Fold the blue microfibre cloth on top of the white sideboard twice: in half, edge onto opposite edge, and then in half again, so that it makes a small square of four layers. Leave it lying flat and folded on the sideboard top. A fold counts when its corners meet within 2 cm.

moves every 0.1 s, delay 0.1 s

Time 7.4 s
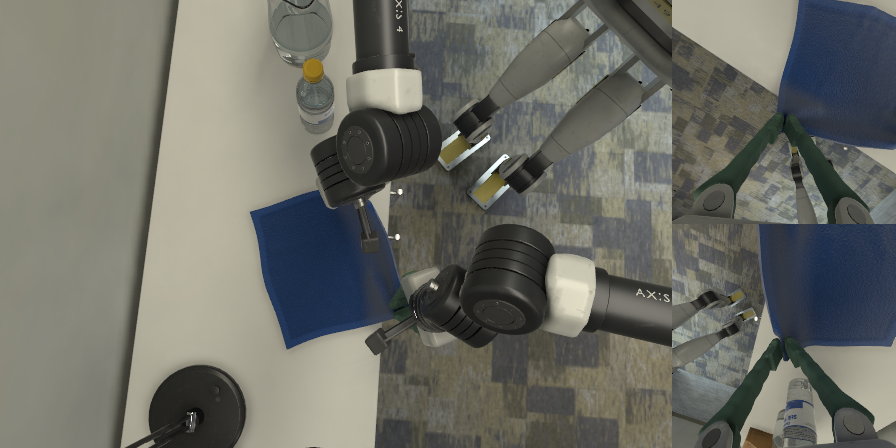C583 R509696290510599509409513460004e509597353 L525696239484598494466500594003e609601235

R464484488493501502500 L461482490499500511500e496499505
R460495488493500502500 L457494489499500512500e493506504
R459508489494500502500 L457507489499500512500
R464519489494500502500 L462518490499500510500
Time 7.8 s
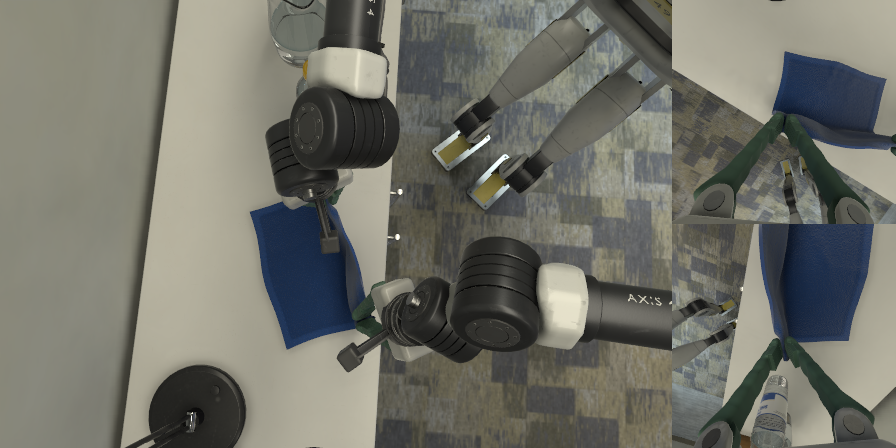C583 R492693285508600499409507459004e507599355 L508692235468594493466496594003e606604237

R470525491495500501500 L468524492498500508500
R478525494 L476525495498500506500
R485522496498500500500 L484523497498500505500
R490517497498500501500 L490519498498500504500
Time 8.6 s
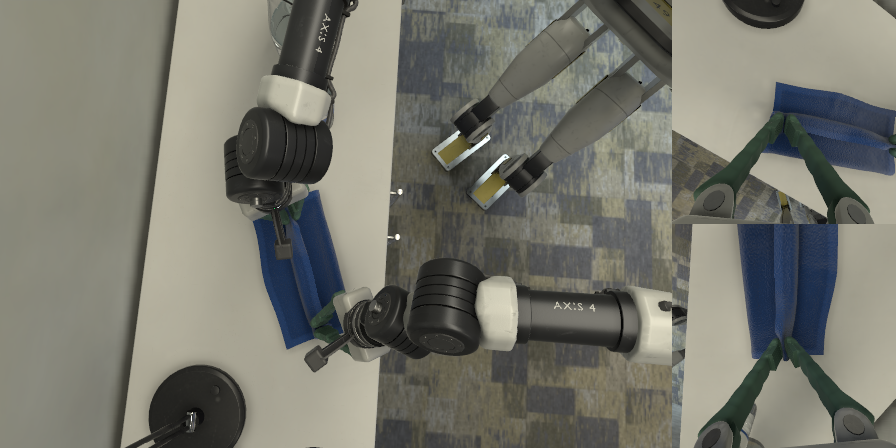C583 R480707281508600494409504459004e504610353 L495706232458590490467495594003e599617239

hold
hold
hold
hold
R497504499 L500505500499500501500
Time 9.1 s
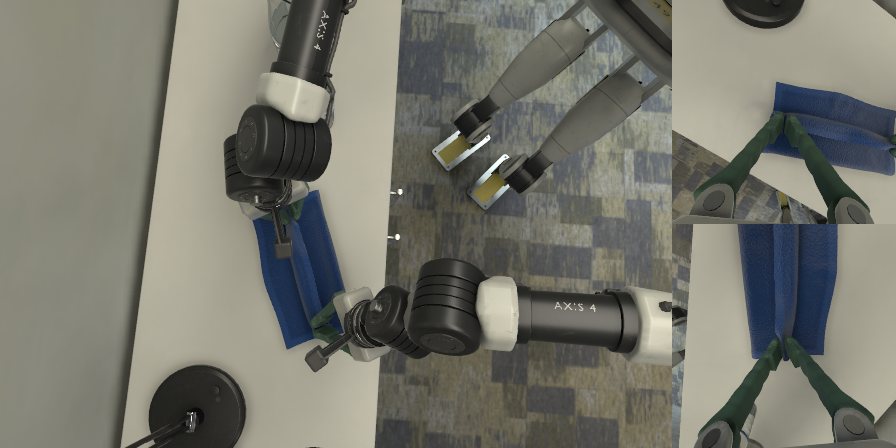C583 R480707281508599493409504459004e503610354 L495706232458590490467495594003e600617238

R495509498499500500500 L500509500499500502500e502502497
R494510498 L499510500
R494507498499500500513 L499507500500500501515
L500503501499500501500
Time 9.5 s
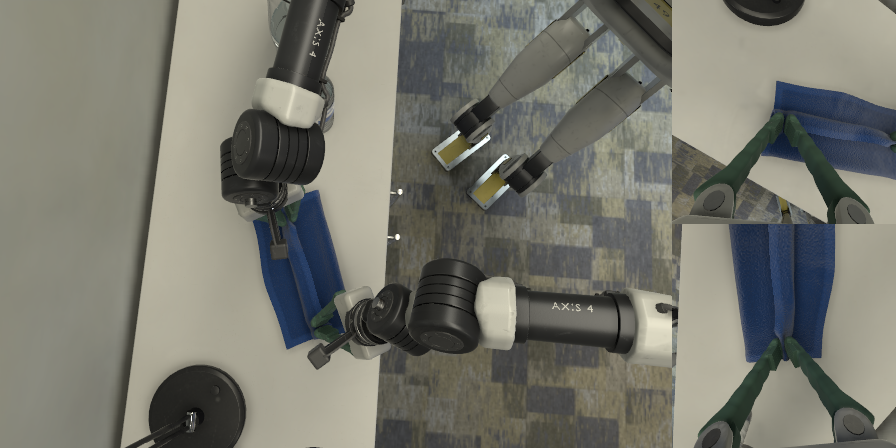C583 R478711281508599492409504459004e503613353 L494710232456589489467495594003e600618238

R500500500500500500531 L500499500499500501532
R500497500 L500497500
R500497500 L501496500
R500493499 L504491499
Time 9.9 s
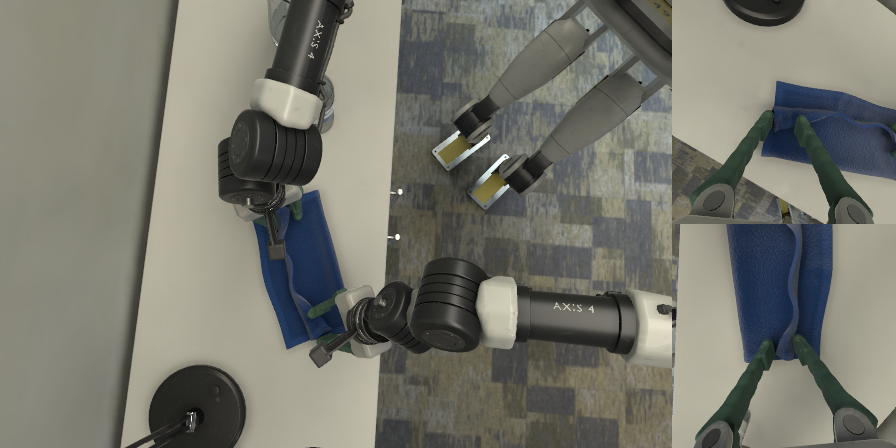C583 R478710281508599492409504459035e503613352 L495709232455589488467496594035e601618237

R503487499499499499503 L507485499500500500504
R513477504500498495500 L503481507
R525469512501496492514 L495480517499501502513
R534468520501493488500 L483486530497503504500e491491514
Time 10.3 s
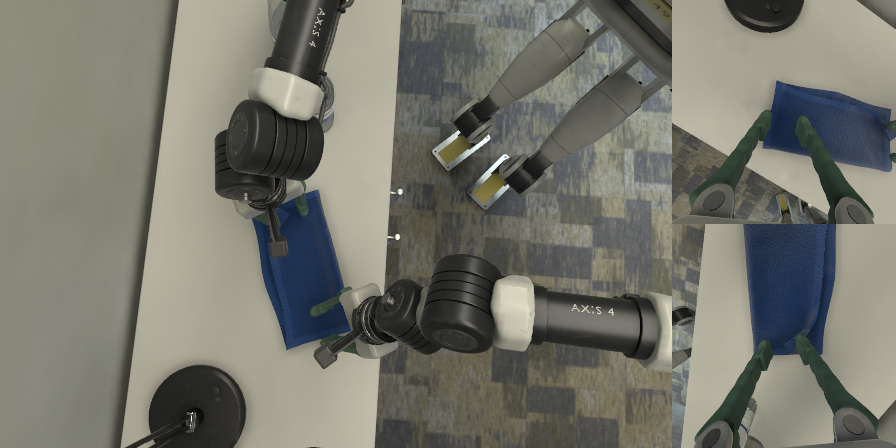C583 R483701282515599492411510456045e503607355 L495701235454588488468496595046e602613237

R539472527502491485518 L475493539497504505500e484498520
R536478532502492482500 L476501544497504504500e483501522
R531484533501493482509 L483507542497503503500
R522489527500494485500 L491508534497502503500
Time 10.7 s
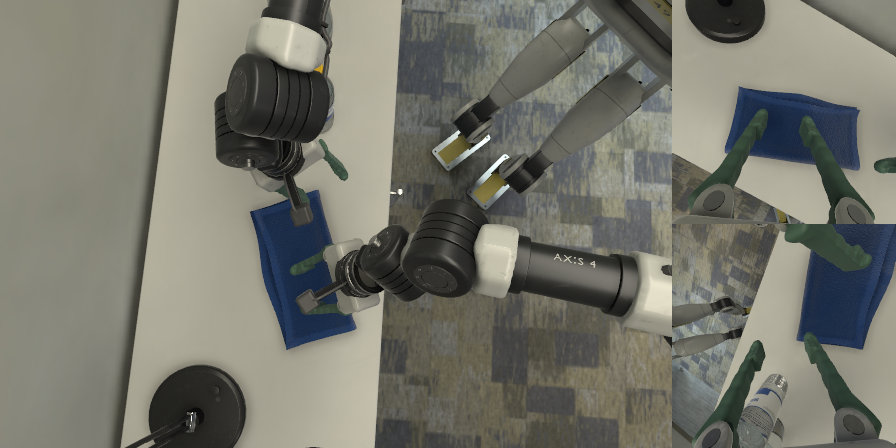C583 R498691295538593496421530446068e499601366 L486701252448584486473499596052e595613246

R514495519501496489500 L497508524
R507498509501498494500 L500505511
hold
hold
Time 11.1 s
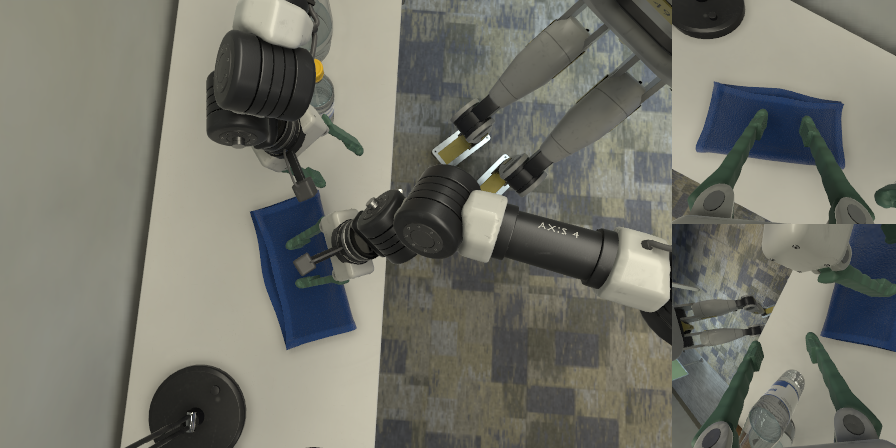C583 R502689300547588498426538444068e497602369 L485703259447583486474500597052e593614248

R500501501 L500500500
hold
hold
hold
L498507499499500501500
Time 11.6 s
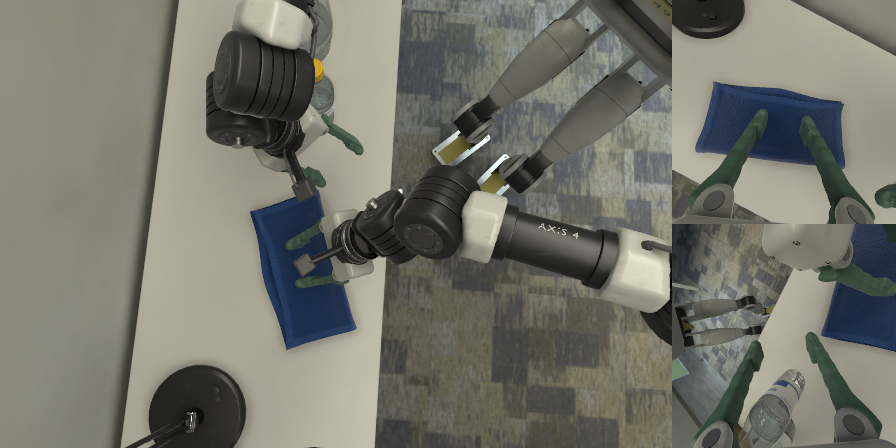C583 R502689300547588499427538444068e497602369 L485703259447583486474500597052e593614248

L496514498499499502500e497517497
L495517499e497520497
L495516498500499501500e497520497
L497513499e498517498
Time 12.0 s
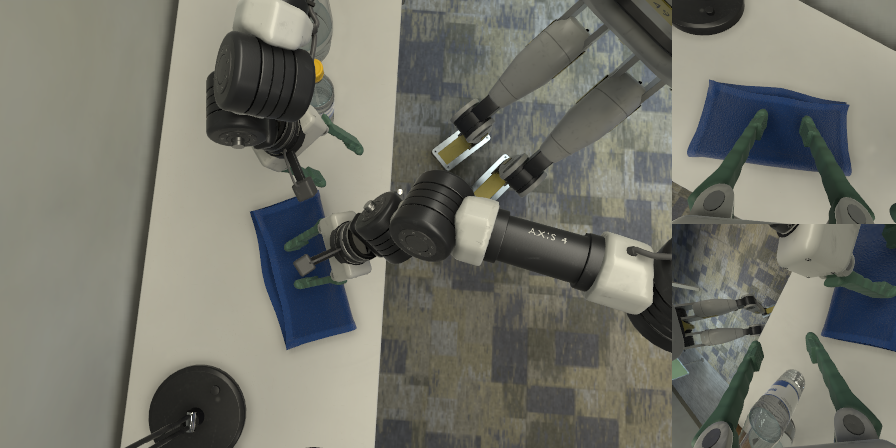C583 R502689300547588499427538444068e497602369 L484708258446583485473500596052e592620247

L499511500500500500490e500514497
L500505500
L501502500500500500490
L501503501500500500490
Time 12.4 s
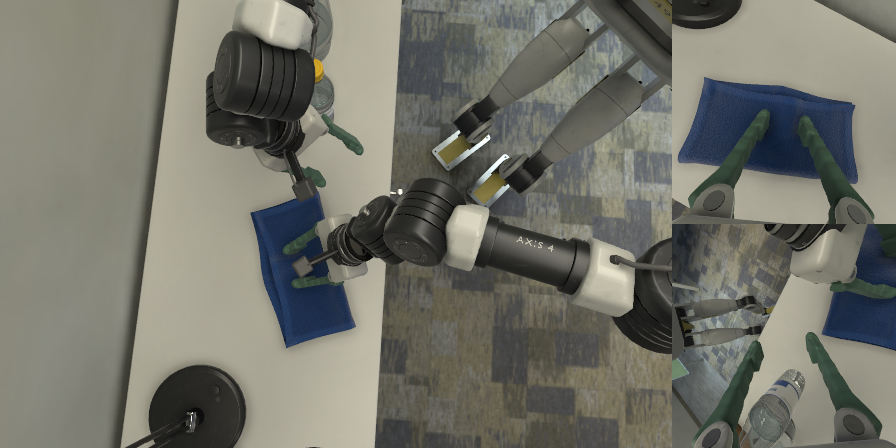C583 R502689300547588499427538444068e497602369 L483712258445582484473500596040e592625246

L501502501500500500490
L501502501500500500490
L502502500500500500490
L502502500500500500490
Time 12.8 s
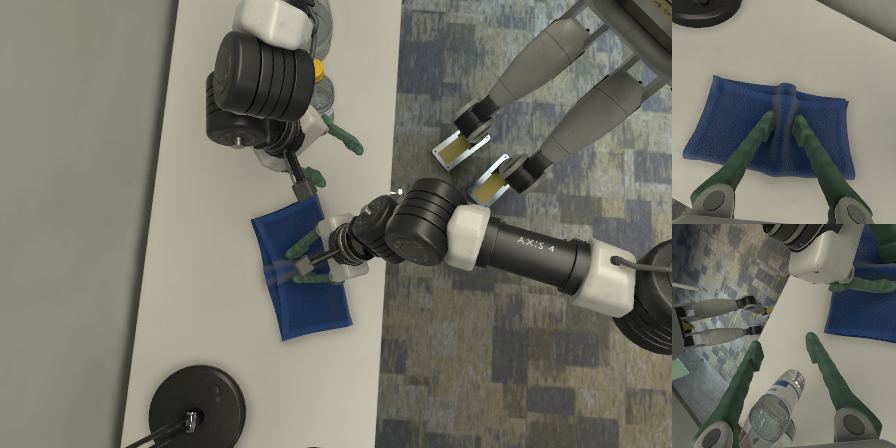C583 R502689300547588499427538444068e497602369 L484712259445582484473500596021e592625246

L501502500500500500490
L501502500500500500493
L501502500500500500494
L501502500500500500495
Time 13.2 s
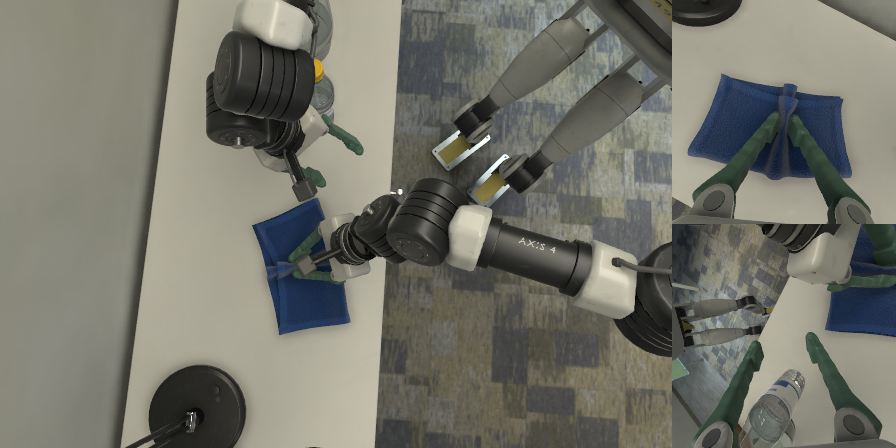C583 R502689300547588499427538444068e497602369 L484713259445582484473500596009e593625245

hold
hold
L500501500
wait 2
L500494500
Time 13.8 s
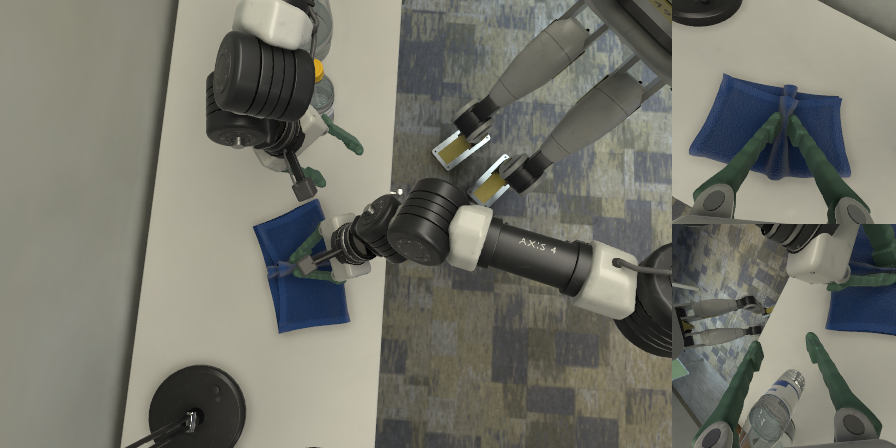C583 R502689300547588499427538444068e497602369 L484713259445582484473500596007e593625245

L499484500
L499471500
L499462501500501500500e504476502
L499456503e503473505
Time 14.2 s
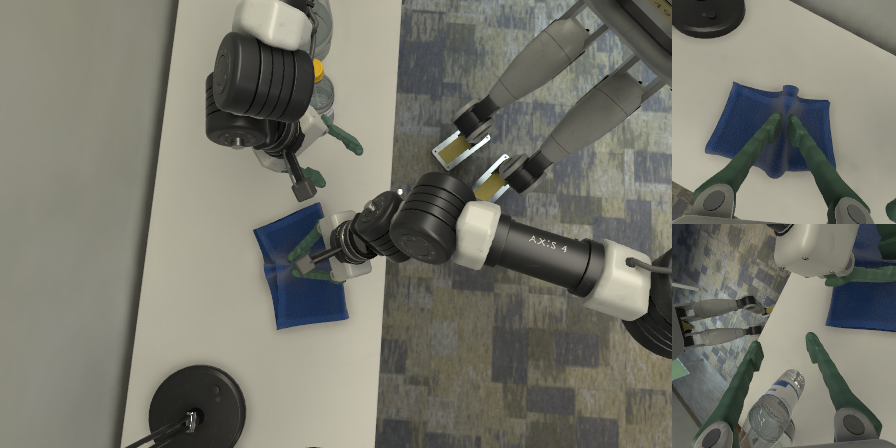C583 R502689300547588499427538444068e497602369 L484701259445582484473500596007e594619246

L498456505e502474508
L498461507500500501500e502478507
R500500500 L498469509500501502500e503483504
L498478508500501502500e503487503
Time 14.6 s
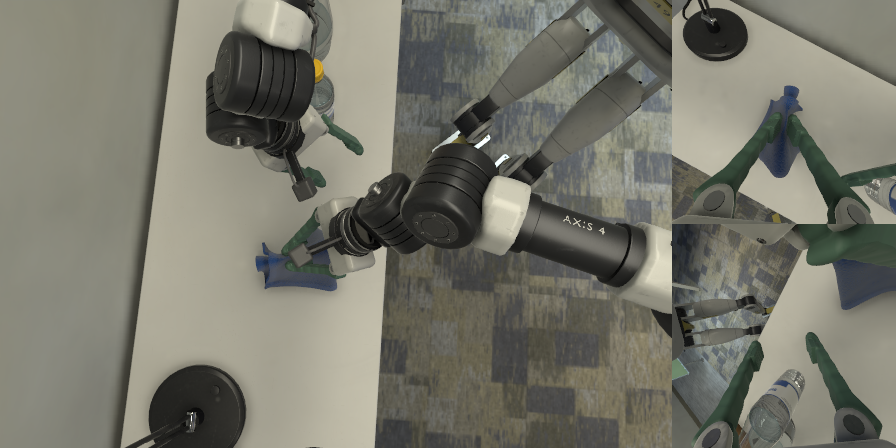C583 R502689300547588499427538444068e497602369 L483685262443581485474500597007e595609248

L498485506500501502500e500492503
L498492504
hold
hold
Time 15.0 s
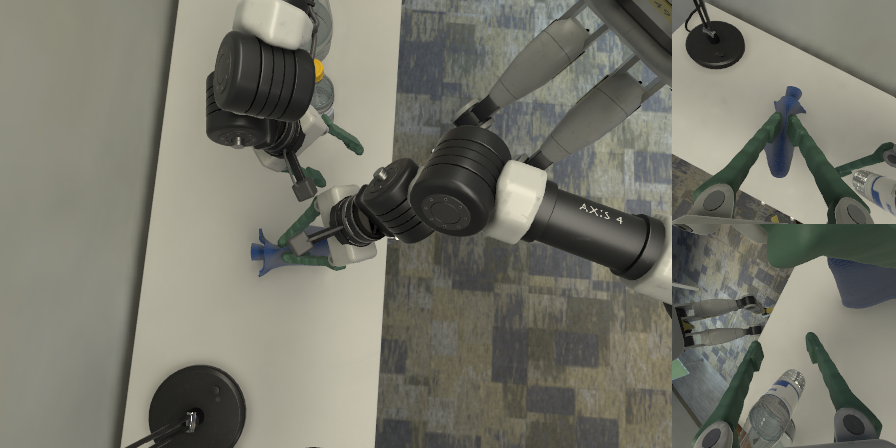C583 R502689300547588499427538444068e497602369 L482680263442580485475500597007e595607249

hold
hold
hold
hold
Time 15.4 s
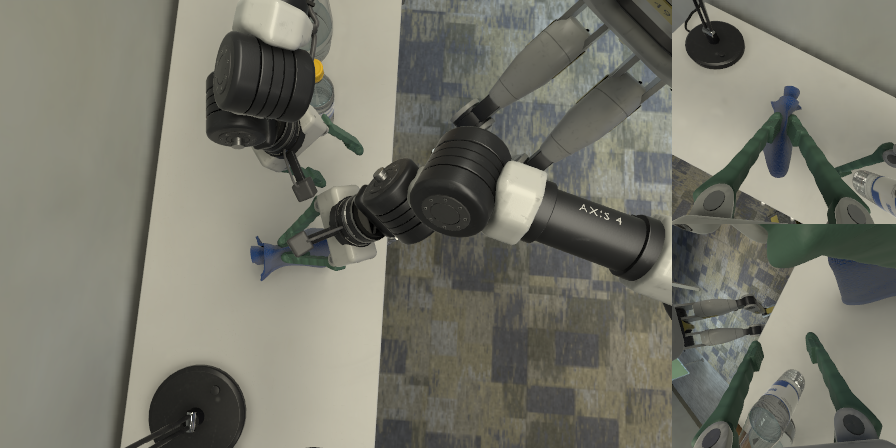C583 R502689300547588499427538444068e497602369 L482680263442580485475500597007e595607249

hold
hold
hold
hold
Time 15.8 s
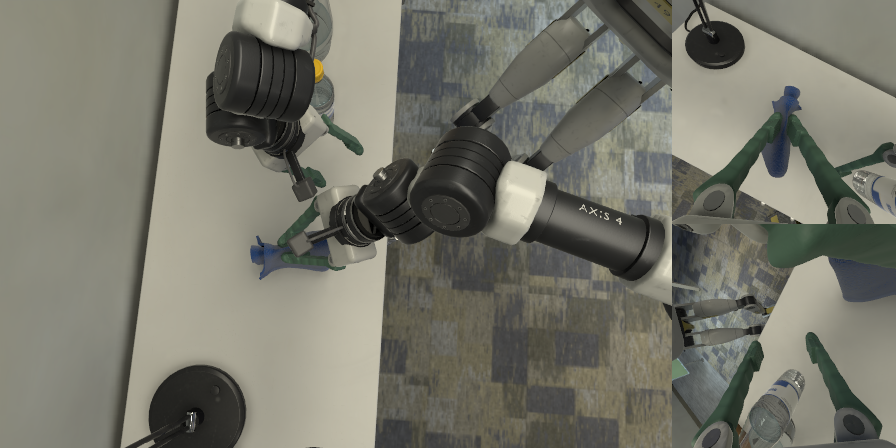C583 R502689300547588499427538444068e497602369 L482681263442580485475500597007e595607249

hold
hold
L501505496503500498500
L503511490507500497500
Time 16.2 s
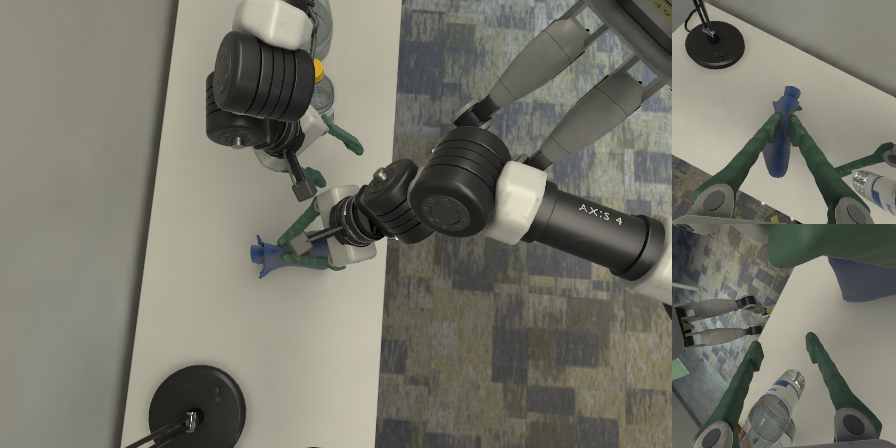C583 R502689300547588499427538444068e497602369 L483681263443581486475498597007e595608248

L505515482512500496500
L507517475516500496500
L509517469519500498500
L510515465521498500500
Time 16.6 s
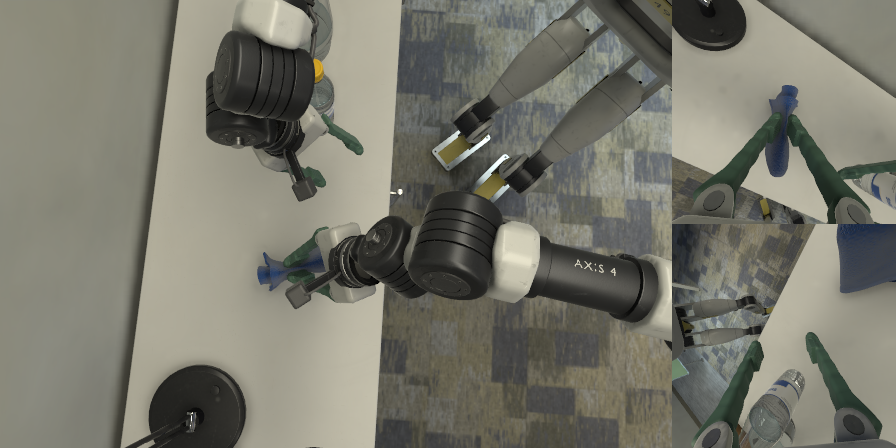C583 R502689300547588499427538444068e497602369 L485688253447585504473479594007e600616239

L510515464521497502500
L510517465521498503500
L510518467520497505500
L509519467519496506500e523532477
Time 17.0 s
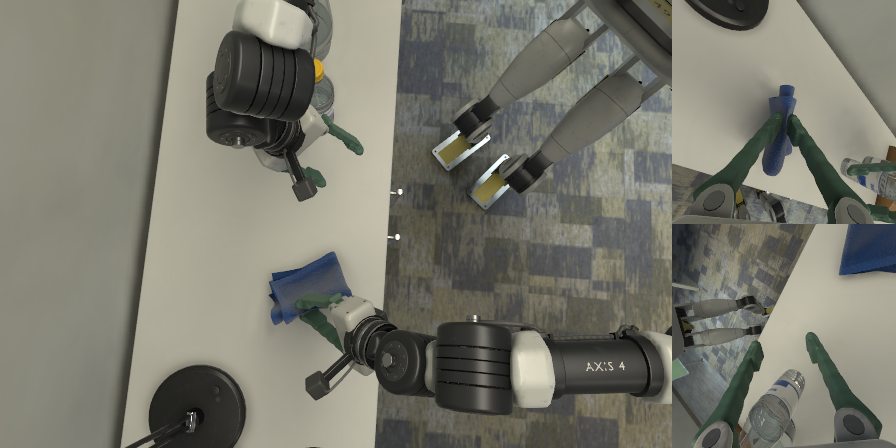C583 R502689300547588498427538444068e497602369 L489694239444579525471453584007e606625229

L509521469518496507500e522532480
L508520472516496508500
L507518476513496508500
L506516480511496507500
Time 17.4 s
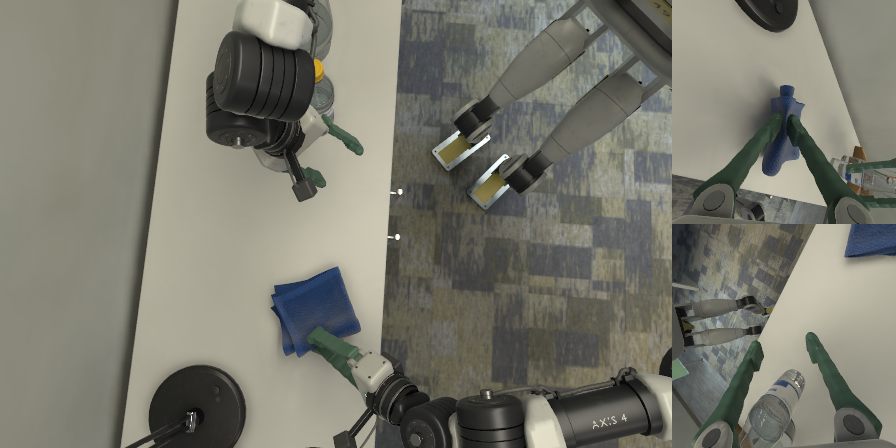C583 R502689300547588499427538444068e497602369 L493703226435565539473431567007e615639221

L504512486508497505500
L503509490505498503500
L501504496503499502500
hold
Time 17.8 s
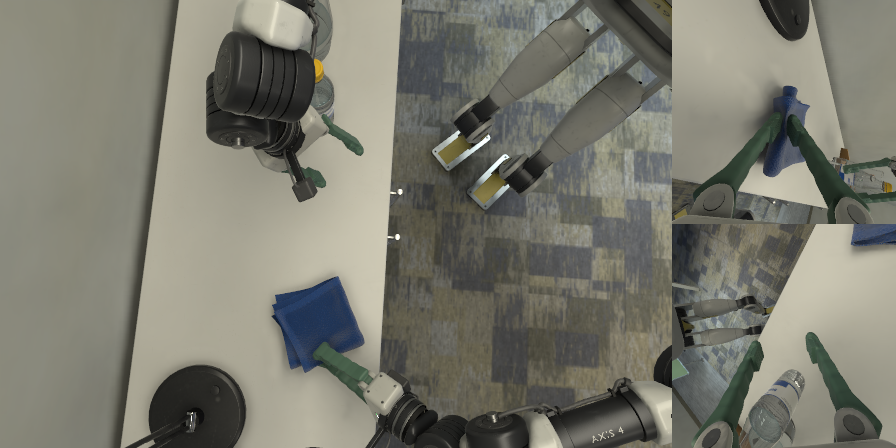C583 R502689300547588499427538444068e497602369 L495708220429556543475423559007e619648218

hold
hold
hold
L500497501497500499500
L499493503492500499500
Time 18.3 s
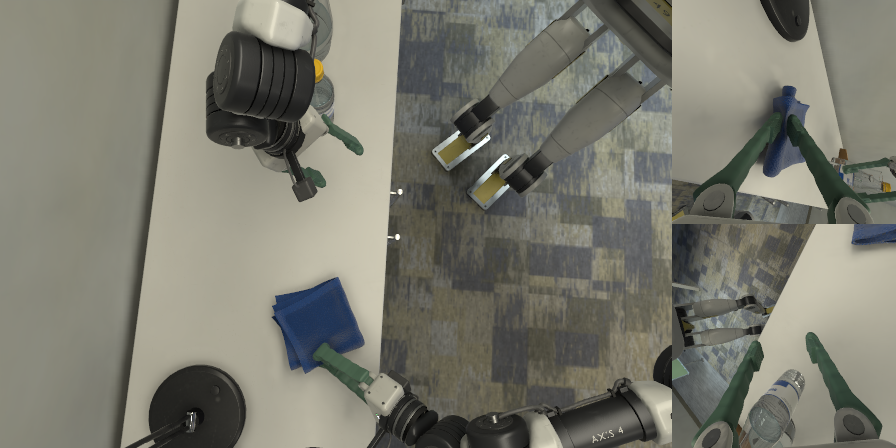C583 R502689300547588499427538444068e497602369 L495708220429557542475424560007e620648218

L499486505487501499500
L499481507483501498500
L497476510479501497500
L496472513477502496500
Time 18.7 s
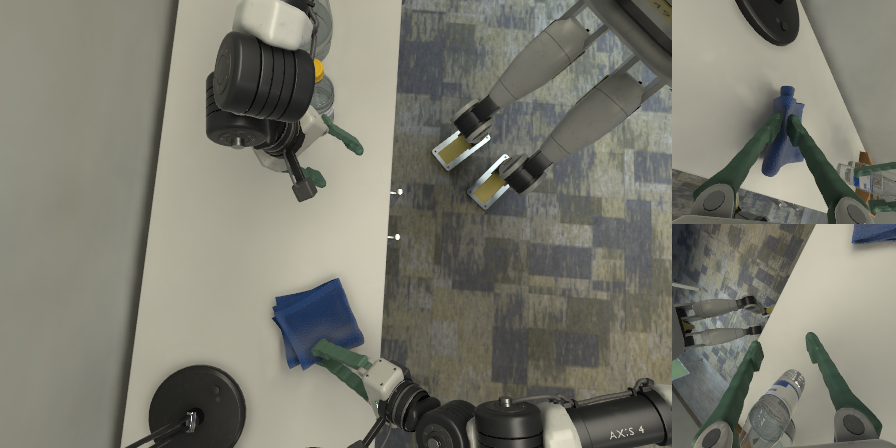C583 R502689300547588499427538444068e497602369 L494700223431567528474442577007e621639216

L495468517477502495500e487456511
L494466522477501495500e483453517
L492467527478501495500
L491471532480502494500
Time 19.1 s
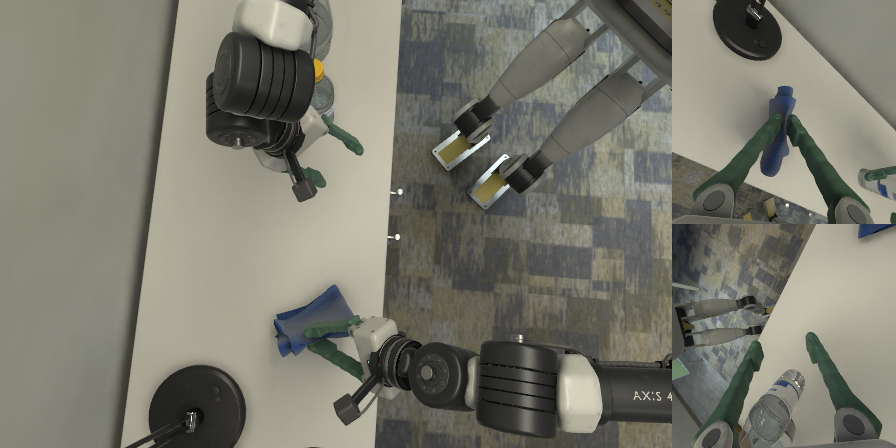C583 R502689300547588499427538444068e497602369 L492687231436576507473469591007e617624220

L489475536483502495500
L488479539486502496500
L489487541489502497500e474480536
L489494541492502499500e478486532
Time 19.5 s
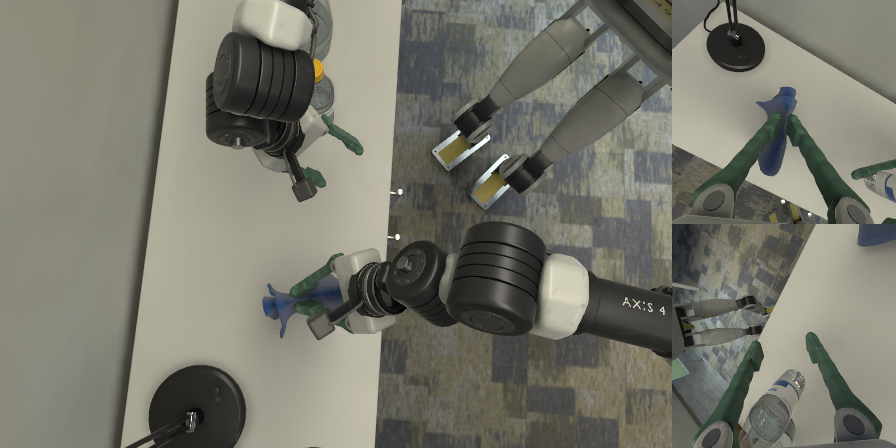C583 R502689300547588499427538444068e497602369 L486677249441580489475495597007e603609238

L489499537495501501500
L490501532497501502500
L492503527498502502500
L494504523499502502500
